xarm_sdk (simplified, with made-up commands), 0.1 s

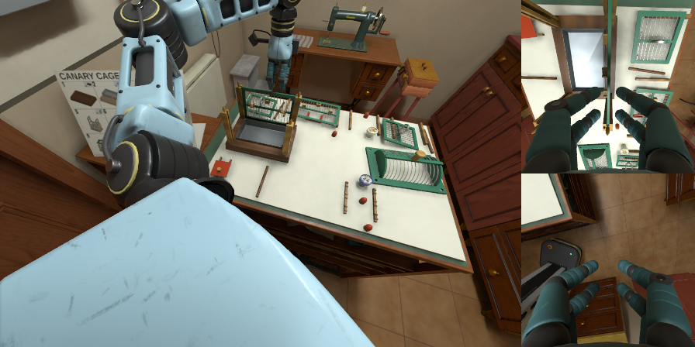R 521 -440 258, 0 0 -100, 37 -93 0, 25, tips 19 -20 131, 19 21 131, -19 20 131, -19 -20 131. L 486 451 220, 0 -1 -100, 82 57 -1, 19, tips 19 18 131, 19 -18 131, -19 -18 131, -19 18 131. Base. Head 51 57. Camera 97 55 537, 34 42 -84, 78 -62 0
right.set_servo_cartesian([520.8, -440.2, 258.1, -180.0, 0.0, 21.7])
right.set_gripper_position(190)
right.move_thumb(18.6, -20.5, 131.2)
right.move_index(18.6, 20.7, 131.5)
right.move_middle(-18.6, 19.9, 130.9)
right.move_ring(-18.6, -20.4, 131.3)
left.set_servo_cartesian([485.6, 450.9, 219.6, -179.4, 0.4, 125.0])
left.set_gripper_position(147)
left.move_thumb(18.8, 18.1, 130.7)
left.move_index(18.6, -17.5, 130.6)
left.move_middle(-18.6, -18.4, 131.3)
left.move_ring(-18.6, 18.4, 131.1)
base.move(0.0, 0.0, 0.0)
head.move(51.3, 57.3)

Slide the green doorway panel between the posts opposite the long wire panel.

right.set_servo_cartesian([521.0, -440.2, 257.9, -180.0, 0.0, 21.7])
right.set_gripper_position(192)
right.move_index(18.6, 20.6, 131.5)
right.move_middle(-18.6, 20.2, 131.0)
right.move_ring(-18.6, -20.2, 131.5)
left.set_servo_cartesian([485.7, 451.3, 226.8, -179.3, 0.3, 125.0])
left.set_gripper_position(156)
left.move_thumb(18.8, 18.0, 130.9)
left.move_index(18.6, -18.8, 130.6)
left.move_middle(-18.6, -18.6, 131.2)
left.move_ring(-18.6, 18.5, 130.9)
head.move(51.2, 57.3)
